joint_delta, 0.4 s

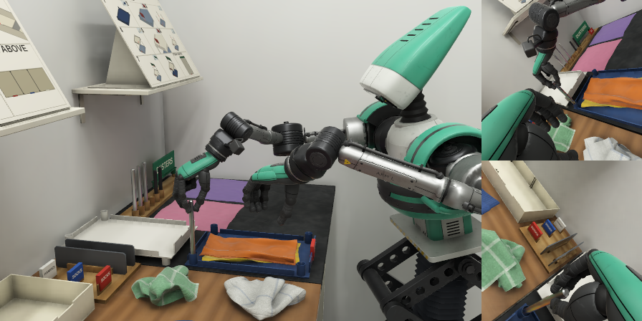R joints 96 9 -69 75 45 -82 51, 645 63 156, 6 0 -100, 98 16 6, 4, tips 15 36 124, 24 55 126, 7 55 125, -10 43 56, -22 41 51. L joints 76 90 -47 117 121 -58 -29, 471 255 210, 14 -21 -97, -58 78 -25, 41, tips 15 -19 124, 21 -75 125, 4 -75 125, -13 -75 122, -28 -77 110. Torso joints 169. Base. Camera 582 1177 556, -5 -97 -25, -100 5 0

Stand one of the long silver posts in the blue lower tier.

R516500501496514494497496t501508498i499497499m500496498r500500500l501499501 L500500500500500500500501t500500500i500501500m500500500r500501500l500500500
